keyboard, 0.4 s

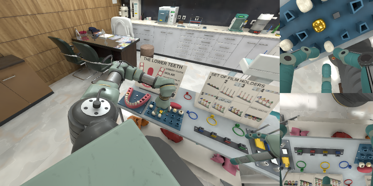R 404 392 59, 0 100 0, -58 0 82, 142, tips 0 -82 147, 71 41 147, -71 41 147. L 141 566 365, 0 100 0, 90 0 -43, 29, tips 0 23 147, 20 -11 146, -19 -11 146. Base. Head 54 46. Camera 648, 0 72 69, 100 0 0

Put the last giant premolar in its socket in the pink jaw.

R> a1 L> f22
